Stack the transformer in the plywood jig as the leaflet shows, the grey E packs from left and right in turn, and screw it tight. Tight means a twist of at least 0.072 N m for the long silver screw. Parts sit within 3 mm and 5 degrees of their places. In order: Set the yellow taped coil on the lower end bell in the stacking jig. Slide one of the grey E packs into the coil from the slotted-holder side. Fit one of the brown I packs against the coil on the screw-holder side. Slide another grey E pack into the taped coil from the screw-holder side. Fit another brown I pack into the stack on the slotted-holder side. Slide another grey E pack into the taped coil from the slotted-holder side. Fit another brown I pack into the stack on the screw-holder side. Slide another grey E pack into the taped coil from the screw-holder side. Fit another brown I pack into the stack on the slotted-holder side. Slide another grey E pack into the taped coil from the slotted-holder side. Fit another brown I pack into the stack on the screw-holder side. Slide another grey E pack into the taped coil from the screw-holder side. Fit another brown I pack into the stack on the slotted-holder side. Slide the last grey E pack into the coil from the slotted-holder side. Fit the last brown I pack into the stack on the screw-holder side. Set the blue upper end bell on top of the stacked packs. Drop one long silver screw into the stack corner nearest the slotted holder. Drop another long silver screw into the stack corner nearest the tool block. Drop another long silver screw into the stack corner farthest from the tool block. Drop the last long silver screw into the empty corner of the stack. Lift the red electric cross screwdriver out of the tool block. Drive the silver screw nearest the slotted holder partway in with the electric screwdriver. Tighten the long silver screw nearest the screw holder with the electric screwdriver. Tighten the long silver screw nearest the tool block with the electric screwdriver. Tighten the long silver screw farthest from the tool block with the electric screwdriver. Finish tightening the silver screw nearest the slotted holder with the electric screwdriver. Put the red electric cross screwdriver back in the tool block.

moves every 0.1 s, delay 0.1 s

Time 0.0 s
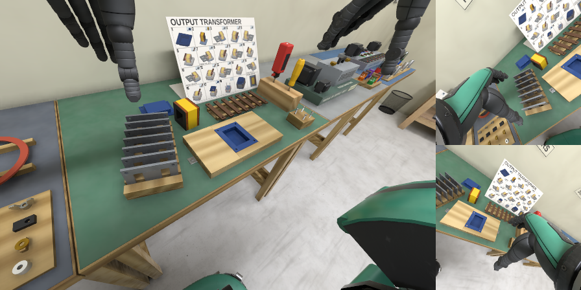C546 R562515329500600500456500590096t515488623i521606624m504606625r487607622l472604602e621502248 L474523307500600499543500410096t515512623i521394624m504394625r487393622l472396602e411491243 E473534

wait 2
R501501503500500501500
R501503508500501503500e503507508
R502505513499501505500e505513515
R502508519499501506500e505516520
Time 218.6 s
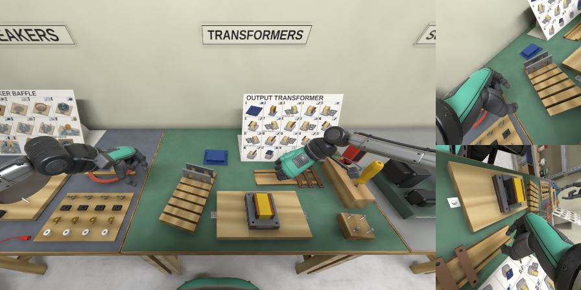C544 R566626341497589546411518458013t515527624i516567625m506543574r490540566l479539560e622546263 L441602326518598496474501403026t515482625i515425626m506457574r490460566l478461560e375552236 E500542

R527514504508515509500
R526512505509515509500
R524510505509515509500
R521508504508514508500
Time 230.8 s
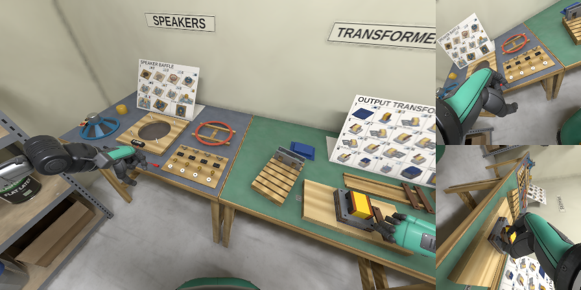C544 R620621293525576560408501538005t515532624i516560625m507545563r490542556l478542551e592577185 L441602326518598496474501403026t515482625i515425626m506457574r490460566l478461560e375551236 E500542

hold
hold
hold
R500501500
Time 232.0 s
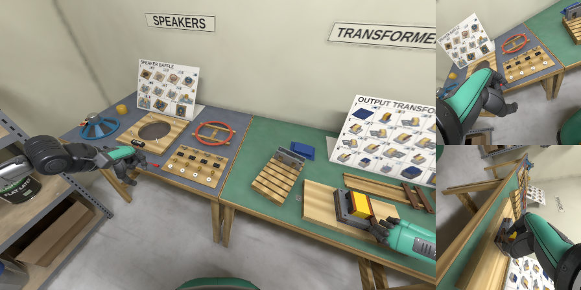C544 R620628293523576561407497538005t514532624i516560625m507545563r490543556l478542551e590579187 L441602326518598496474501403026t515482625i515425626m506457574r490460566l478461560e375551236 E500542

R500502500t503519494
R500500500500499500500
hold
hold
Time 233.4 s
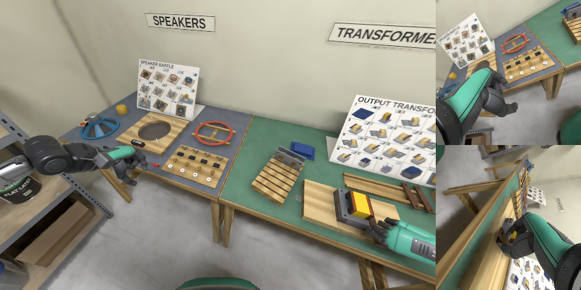C544 R620629293522576561407497537011t514528624i516564625m507545563r490543556l478541551e591580187 L441602326518598496474501403026t515482625i515425626m506457574r490460566l478461560e375551236 E500542

Ri500503500m500499507r500498506l501498505
Rt501499500m500500506r500499504
Rm499501505
Rm499500505r500498503l500500502
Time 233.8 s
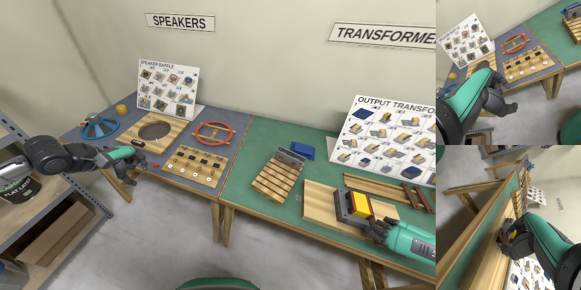C544 R620629293522576561407497537014t515526624i516568626m507543571r490541561l479539556e591580187 L441602326518598496474501403026t515482625i515425626m506457574r490460566l478461560e375551236 E500542

Rm500500502r500498503
Rm500500502r500499503l500500502
R499499500l500500502
R499497499r500501501
R499495497r500501501
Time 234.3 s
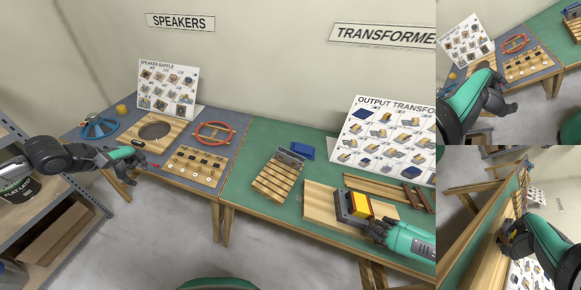C544 R620628293522576561407497537014t515526624i516568626m506543574r490539565l478539559e591579187 L441602326518598496474501403026t515482625i515425626m506457574r490460566l478461560e375551236 E500542

R497493492r500501501l501500501
R495493486
R495495480500499500500r500500501
R496498478500497499500
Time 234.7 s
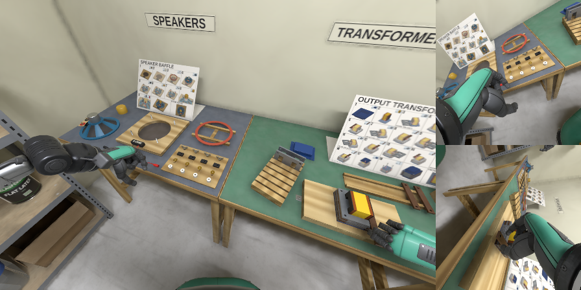C544 R618626287522576561407497536014t515526624i516568626m506543574r490540566l479539560e587578183 L441602326518598496474501403026t515482625i515425626m506457574r490460566l478461560e375551236 E500542

R500501480499494499500e493497494
R504504483498492498500e495503501
R506506488499493499500
R506507492499495499500
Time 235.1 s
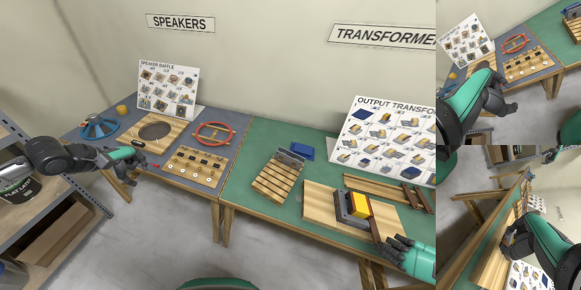C544 R619627280518576562404500527014t515526624i516568626m506543574r490540566l479539560e585578182 L441602326518598496474501403026t515482625i515425626m506457574r490460566l478461560e375551236 E500542

R504505497
R501504499
hold
hold
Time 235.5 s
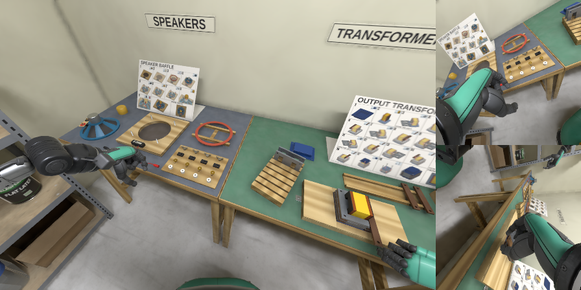C544 R620629279517577562403501525014t515526624i516568626m506543574r490540566l479539560e585578183 L441602326518598496474501403026t515482625i515425626m506457574r490460566l478461560e375551236 E500542

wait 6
R500500501500499500500
R501500502
R501500503
R502499504
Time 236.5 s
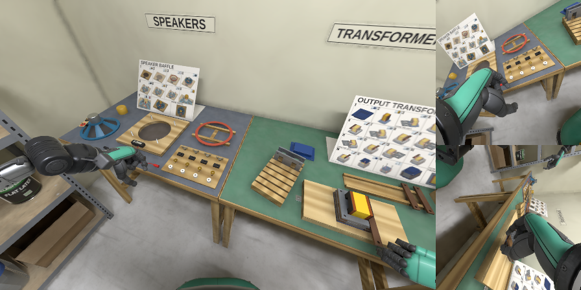C544 R620629279516577562403501524014t515526624i516568626m506543574r490540566l479539560e586578183 L441602326518598496474501403026t515482625i515425626m506457574r490460566l478461560e375551236 E500542

R502499505
R502500505
R502500506i499500500
R502500506
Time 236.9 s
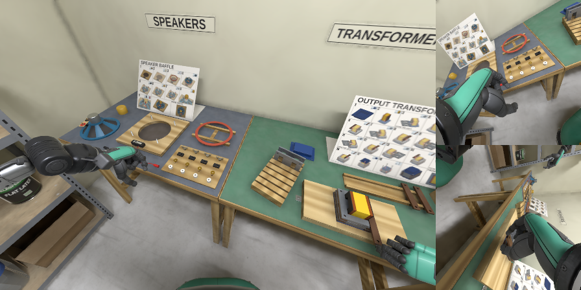C544 R621629281516577562403501524014t515526624i516568626m506543574r490540566l479539560e588579185 L441602326518598496474501403026t515482625i515425626m506457574r490460566l478461560e375551236 E500542

R502500506
R502500505
R502500505
R501500505
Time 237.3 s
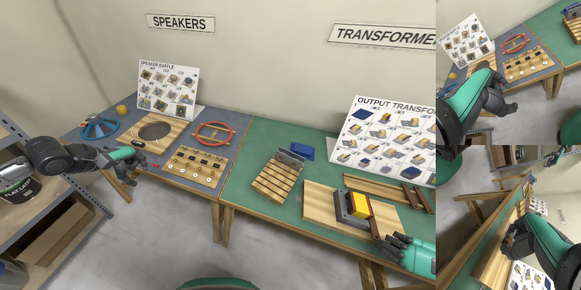C544 R622629284516577562403501524014t515526624i515568626m506543574r490540566l479539560e589580186 L441602326518598496474501403026t515482625i515425626m506457574r490460566l478461560e375551236 E500542

R501499506
R502499506
R503500506
R502500505
